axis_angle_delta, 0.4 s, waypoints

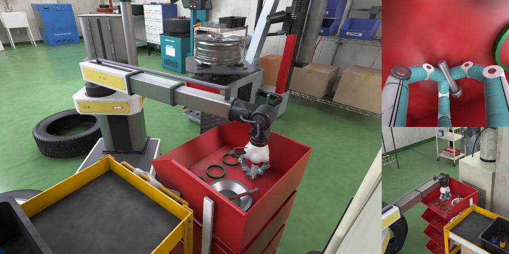R 530 736 3, 1 0 -100, -96 27 -1, 5, tips 0 -8 129, 12 9 131, -7 1 128. Camera 1159 521 581, -86 -2 -51, -3 100 0

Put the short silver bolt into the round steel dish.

position: 0.1 0.0 1.2; gripper: 0.4; thumb: 0.0 1.2 -0.8; index: -2.3 -1.9 -2.8; middle: 1.9 -0.1 -1.4
